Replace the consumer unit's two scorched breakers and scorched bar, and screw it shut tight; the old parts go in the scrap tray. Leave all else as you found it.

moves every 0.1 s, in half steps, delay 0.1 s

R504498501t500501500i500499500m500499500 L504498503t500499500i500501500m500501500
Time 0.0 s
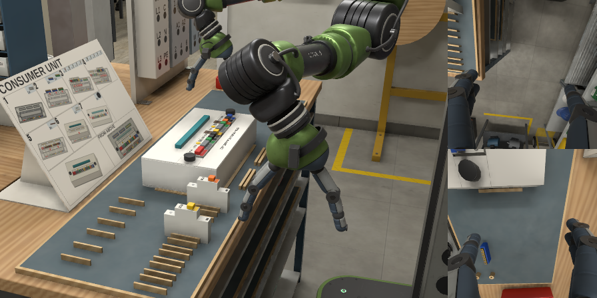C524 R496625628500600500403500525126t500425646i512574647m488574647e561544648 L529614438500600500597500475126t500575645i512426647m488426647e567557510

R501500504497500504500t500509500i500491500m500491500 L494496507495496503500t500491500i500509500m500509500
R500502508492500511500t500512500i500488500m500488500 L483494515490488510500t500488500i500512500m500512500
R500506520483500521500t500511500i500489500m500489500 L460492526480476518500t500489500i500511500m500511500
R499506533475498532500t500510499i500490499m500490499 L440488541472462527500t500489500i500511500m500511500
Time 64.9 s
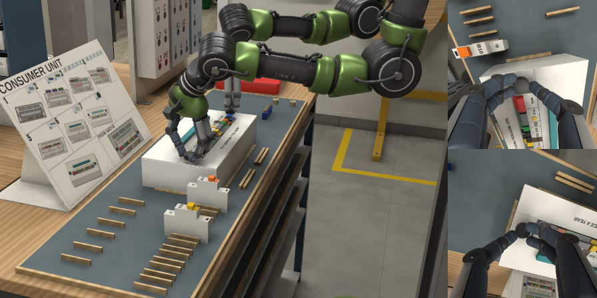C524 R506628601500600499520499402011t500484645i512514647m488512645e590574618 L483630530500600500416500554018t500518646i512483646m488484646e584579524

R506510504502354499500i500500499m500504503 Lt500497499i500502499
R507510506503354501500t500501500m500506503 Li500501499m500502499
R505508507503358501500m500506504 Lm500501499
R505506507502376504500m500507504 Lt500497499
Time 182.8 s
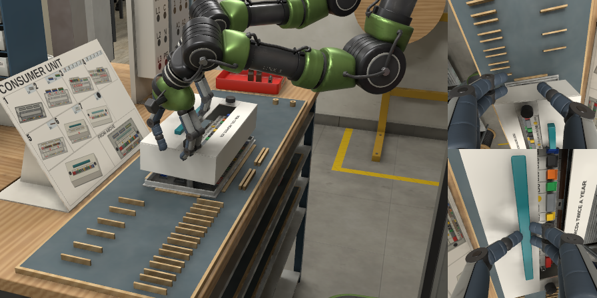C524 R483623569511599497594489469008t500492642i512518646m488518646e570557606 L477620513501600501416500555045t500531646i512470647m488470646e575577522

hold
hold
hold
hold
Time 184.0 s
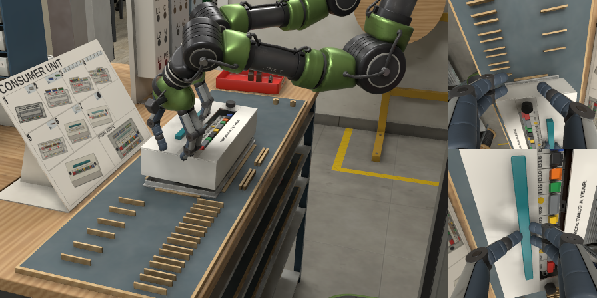C524 R483626570511599497594489469008t500492642i512517646m488518646e570556606 L477620512501600501416500555045t500531646i512470647m488470646e575577522

hold
R503498503499500498500
R502502504498500496500
R500506506495500493500
R500508506495500493500
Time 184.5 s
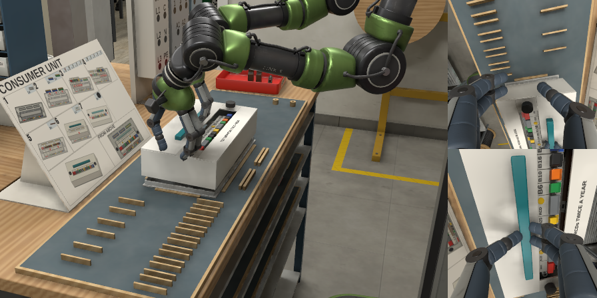C524 R483626570512599497594487469008t500492643i512517646m488517646e569556606 L477620512501600501416500555045t500531646i512470647m488470646e575577522

R500508506
R502506504t500531481
R501504502499500498500
R499502498
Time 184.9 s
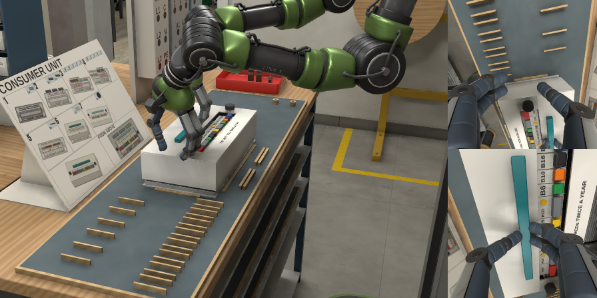C524 R482629570515599495594484469008t500492643i512517646m488517646e567555606 L477620513501600501416500555045t500531646i512470647m488470646e575577522

R501498502
R502498506
R507496506
R510496504
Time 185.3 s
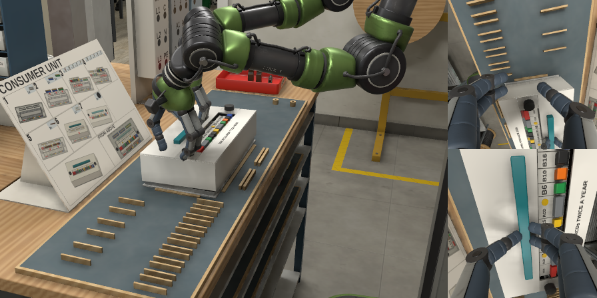C524 R482629571515599495594484469009t500491643i512517646m488517646e566554606 L477620512501600501416500555045t500531646i512470647m488470646e575577522

R508496499
R507498495
R502498495
R500498500
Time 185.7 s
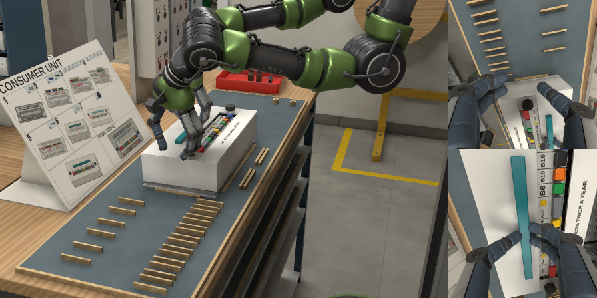C524 R483629570515599495594484469009t500491643i512517646m488517646e567554606 L477620513501600501416500555045t500531646i512470647m488470646e575577522

R498498505
R499498509
R503500507
R506498504
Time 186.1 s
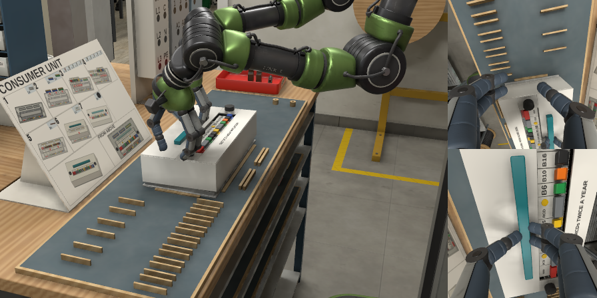C524 R482630571515599495594484469009t500491643i512517646m488517646e567554606 L477620512501600501416500555045t500531646i512470647m488470646e575577522

R508496499
R506496498
hold
Rt500531481i500464477m500464477
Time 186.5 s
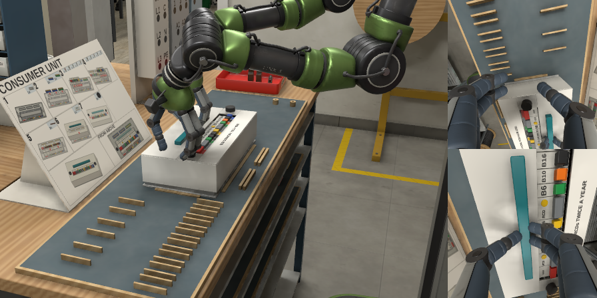C524 R482630570515599495594484469009t500491643i512517646m488517646e567554606 L477620513501600501416500555045t500531646i512470647m488470646e575577522

R503500501
R503502501
R503504503
R503506503
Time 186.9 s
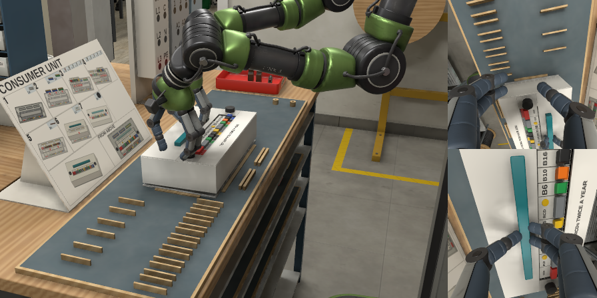C524 R482630570515599495594484469009t500491643i512517646m488517646e567554606 L477620512501600501416500555045t500531646i512470647m488470646e575577522

R503506503
R503506503
R503506503
R503496501t500530482
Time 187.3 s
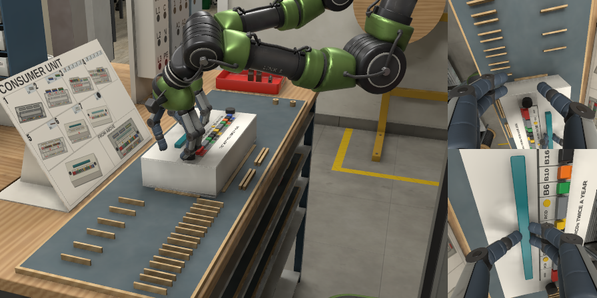C524 R482632570515599495594484469009t500491643i512517646m488517646e566554606 L477620513501600501416500555045t500531646i512470647m488470646e575577522

hold
hold
R503496503
hold
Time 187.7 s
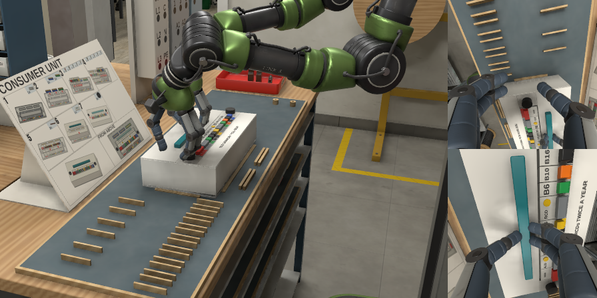C524 R482631570515599495594484469009t500491643i512517646m488517646e566553605 L477620513501600501416500555045t500531646i512470647m488470646e575577522

hold
Rt500528484i500467480m500467480 L505498507500506500500t500498500i500502500m500501500
R503498503t500513494i500483493m500483493 L507500512500516500500t500489500i500510500m500509500
Rt500499500i500501500m500501500 L510504524500530500500t500487500i500512500m500511500
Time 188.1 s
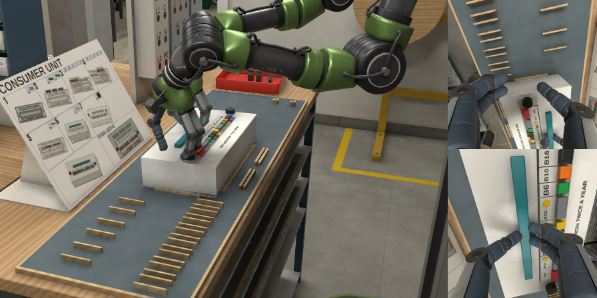C524 R482631570515599495594484469009t500491643i512517646m488517646e566554606 L477620513501600501418500557043t500531646i512470647m488470646e575577522

R503494503t500498500i500502500m500502500 L514506533498544501500t500487500i500512500m500511500
R503484501t500497500i500503500m500503500 L515508541499556503500t500494500i500505500m500510500
R504472505500502500500t500497500i500503500m500503500 L518510547501564502500t500495500i500505500m500504500
R517460519501510502500i500502500m500502500 L518510549500566500500i500504500m500504500
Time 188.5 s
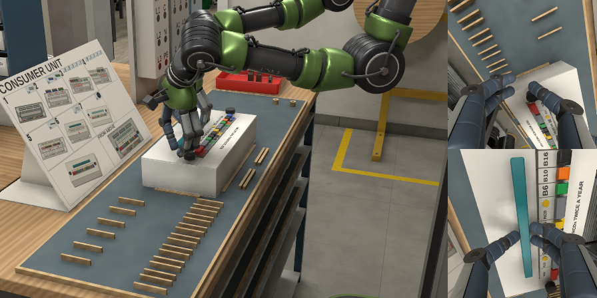C524 R482630570515599495594484469014t500488643i512519647m488520647e566554606 L479621518500600500436500577018t500518646i512482647m488483646e575577522

R532454541503522503500t500494501i500500499m500500499 L518510549500568500500t500494498i500504499m500502499
R554466566507544506500t500494502i500499500m500499500 L519510546500564500500t500485493i500511496m500511496
R568482584508564509500t500494501 L518508542500558500500t500501500i500501500m500502500
R577498595511578511500t500496501 L514506533500544500500m500500501
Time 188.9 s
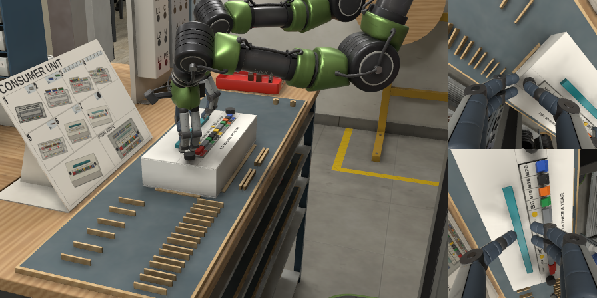C524 R488624578512599495588487454021t500482645i512520646m488520646e573561610 L482624527500600500471500596002t500508642i512489645m488489645e573576523

R578504597511580511500 L509502522500530500500t500508503
R574504593510578509500 L505500511500516500500
R566504583509570507500t500499500 L504500505
R551502565509554505500
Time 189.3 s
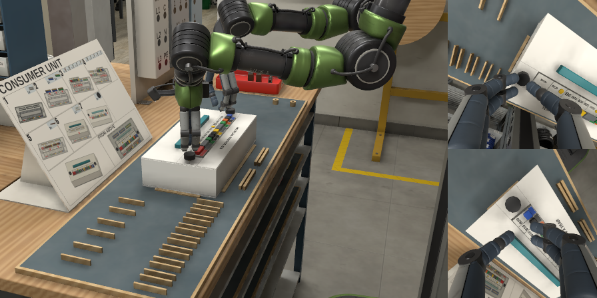C524 R501624594503600496557495418024t500479645i512520647m488520647e587570617 L483624530500600500489500599011t500515645i512486646m488487646e571576524

R537502545508538503500
R521502524
hold
R504500505500502500500
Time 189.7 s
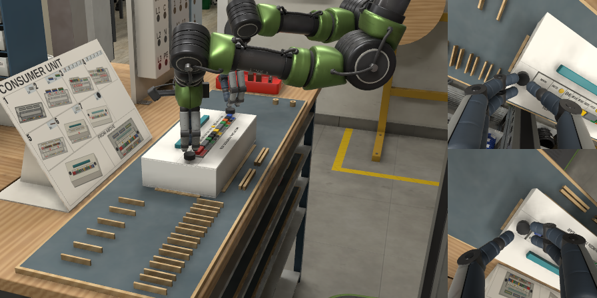C524 R506625601500600500539500408024t500479645i512520647m488520647e592573620 L484624530500600500489500599011t500515645i512486646m488487646e571576524

hold
hold
R502500499500470500500t500503500i500496500m500496500 L501500502500470500500
R500500500500438500500t500504500i500495500m500495500 L501502502500438500500
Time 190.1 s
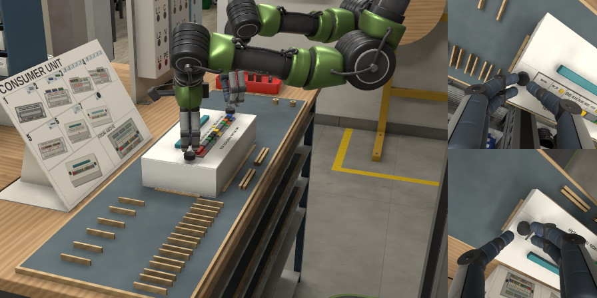C524 R506625602500600500539500408024t500479645i512520647m488520647e592573621 L483624530500600500488500599011t500515645i512486646m488487646e571576524

R500502500500414500500i500495500m500495500 L503504503501414502500
R502504499501408502500t500504500m500496500 L503504503501408502500
R503504501501408502500t500505498i500495498m500495498 L503502503501408502500
R503504501499406503500t500502500i500499500m500499500 L501504502501406502500
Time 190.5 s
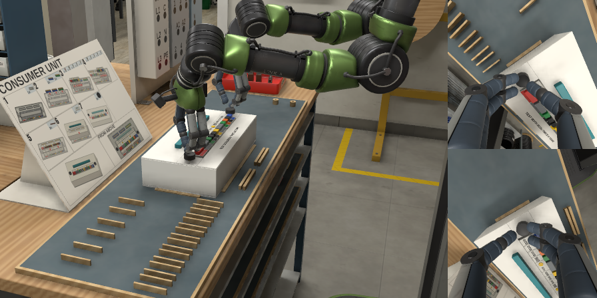C524 R506625601501600500578499438014t500483645i512515647m488515647e598576623 L483625530500600500442500582011t500515645i512486646m488487646e578578525

R500512500498394501500t500507498i500493498m500494498 L503514501500394500500
R500522500498386501500t500499501i500501501m500501501 L501522502498388501500
R501520502499444503500t500507498i500494498m500494498 L501520502499444503500
R502512504499530503500t500497502i500503501m500503501 L501512502499528503500
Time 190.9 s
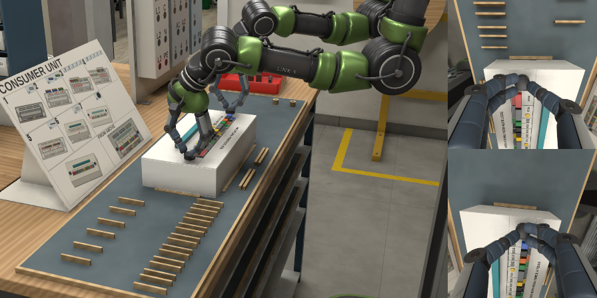C524 R506628601501600500600499496007t500487644i512511646m488511645e604578628 L483628530501600500405501532011t500515645i512486646m488487646e585579527

R504514505500600500500i500503501 L503508501500600500500t500501501
R502512504500634500500i500505502m500505502 L503508501500634500500
R501512502502646499500t500497501i500507503m500506503 L503508503502646499500
R501510502503650501500t500497500i500508503m500506503 L503508503502650499500
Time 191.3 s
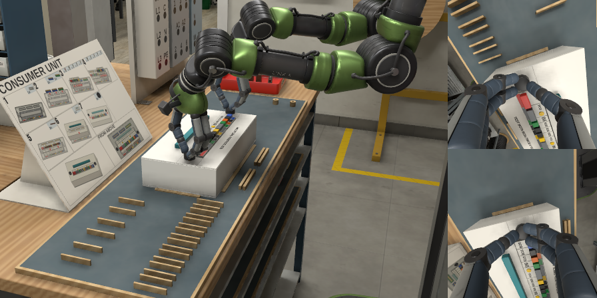C524 R506628601501600499584499445007t500486645i512510645m488511645e601577626 L483628530500600499435500576011t500515645i512486646m488486646e582578526

R503510503503650501500t500498500m500506503 L503506503502652499500
R503510503503650501500t500499500i500509504m500507504 L505504502501650497500
R502500504504588498500t500501500 L505496502503588497500t500502502m500500501
R501490502504492498500t500501500i500510504m500508504 L503486501503492497500
